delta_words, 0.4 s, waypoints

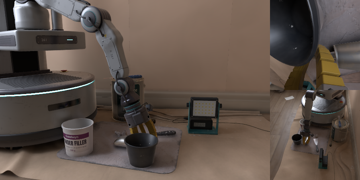R 50 382 763, 37 91 -16, -83 40 37, 26. Camera 402, 0 21 98, 100 1 0

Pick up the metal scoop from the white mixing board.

R left 47 up 79 away 17 tipaway 10 ccw 3 tipleft 24 close 3
